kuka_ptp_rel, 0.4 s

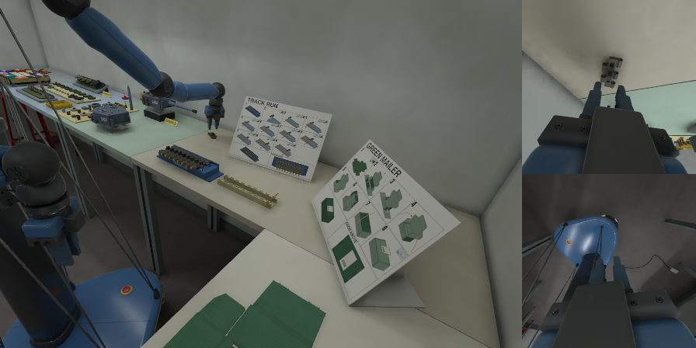R joints 2 -42 143 0 -101 -2, 183 -218 88, 0 0 -100, 0 -100 0, 18. L joints 49 40 47 -18 -77 -117, 434 719 62, -12 32 -94, -94 -33 0, 28. Torso joints 719. Base. Camera 515 -646 547, 14 86 -49, 99 -10 9

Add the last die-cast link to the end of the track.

R: PTP_REL {A1 -0.52, A2 0.08, A3 -0.01, A4 -0.05, A5 -0.09, A6 0.51}
L: PTP_REL {A1 0.11, A2 0.59, A3 -1.71, A4 -0.04, A5 1.04, A6 0.23}
